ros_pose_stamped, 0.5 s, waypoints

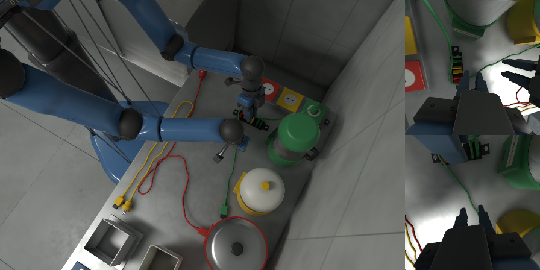R 601 57 79, 6 17 -98, 100 3 6, 28. L 594 173 109, 21 -24 -95, -22 -96 20, 17. Base. Camera 701 -285 1174, -20 27 -94, 86 51 -4
right_pose: {position: {x: 0.6007, y: 0.0572, z: 0.0792}, orientation: {x: -0.691, y: -0.717, z: -0.082, w: 0.038}}
right_gripper: {position: 0.0276}
left_pose: {position: {x: 0.5937, y: 0.1725, z: 0.1086}, orientation: {x: 0.982, y: -0.098, z: 0.118, w: 0.113}}
left_gripper: {position: 0.0169}
base: {forward: 0.0000, left: 0.0000, turn_left: 0.000}

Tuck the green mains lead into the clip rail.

right_pose: {position: {x: 0.5962, y: 0.0947, z: 0.0459}, orientation: {x: -0.564, y: -0.824, z: -0.027, w: 0.043}}
left_pose: {position: {x: 0.5629, y: 0.2443, z: 0.0536}, orientation: {x: 0.994, y: -0.046, z: 0.045, w: 0.090}}
base: {forward: 0.0000, left: -0.0001, turn_left: 0.000}
